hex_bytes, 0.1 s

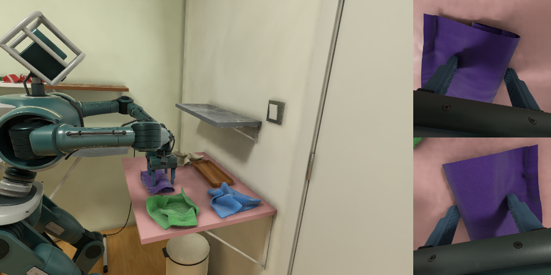R -162 470 953, 0 100 -1, -91 0 -41, 72. L -209 469 1064, 0 100 0, 92 0 40, 71. Base. Camera 490, 2 26 97, 100 -7 0

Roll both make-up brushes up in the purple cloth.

8008008008008008005FC8017F3801800800800629800800800
